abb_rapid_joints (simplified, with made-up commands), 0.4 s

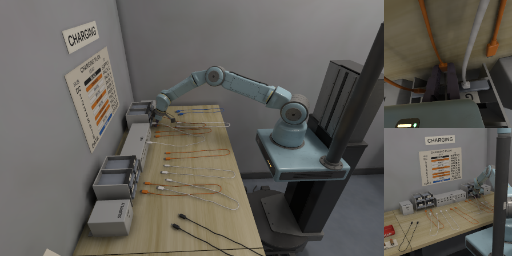R joints 29 70 17 56 -27 40 -19, 760 -265 15, 37 -4 -93, 11 99 0, 14. Torso joints 528. Base. Camera 555 872 707, -1 -84 -54, -100 3 -2
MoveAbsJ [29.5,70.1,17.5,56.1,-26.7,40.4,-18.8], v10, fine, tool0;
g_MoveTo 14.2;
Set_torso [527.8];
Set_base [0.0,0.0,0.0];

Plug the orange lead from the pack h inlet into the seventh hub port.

MoveAbsJ [30.3,66.5,17.4,61.3,-26.2,38.7,-17.7], v60, fine, tool0;
g_MoveTo 0.0;
Set_base [0.0,0.2,0.0];
